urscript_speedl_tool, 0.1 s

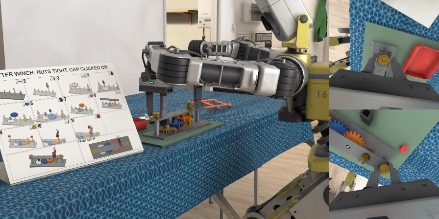R 125 276 1601, 0 100 0, -14 0 99, 27. L -28 275 1397, 1 100 0, -81 0 58, 41. Base. Camera 367, 0 19 98, 100 0 0

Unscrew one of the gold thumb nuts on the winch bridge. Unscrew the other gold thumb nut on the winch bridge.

speedl(in_tool([0.000, 0.000, 0.000, 0.00, 0.01, 2.07]), a=5) # right
rq_move(160) # right
speedl(in_tool([-0.001, 0.000, -0.004, 0.00, 0.01, 2.10]), a=5) # left
rq_move(160) # left
set_base([0.000, 0.000, 0.00])
